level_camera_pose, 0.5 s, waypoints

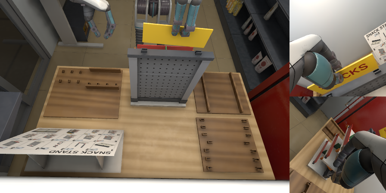R -156 457 531, 5 95 -30, 100 -4 2, 15, tips 22 40 153, 29 76 155, 6 76 155. L 109 301 381, 0 100 -10, 1 10 100, 0, tips 21 -47 153, 30 -65 155, 6 -67 154. Base. Camera 1639, 4 89 46, 100 -4 0
R461614383505595470600496502015t500500500i500500500m500500500 L527575345500600490501510600000t500500500i500500500m500500500 B500500500

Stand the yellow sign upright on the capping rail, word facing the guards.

Ri501501500 L527578345499600490501510600000t502482494i499513494m501505498
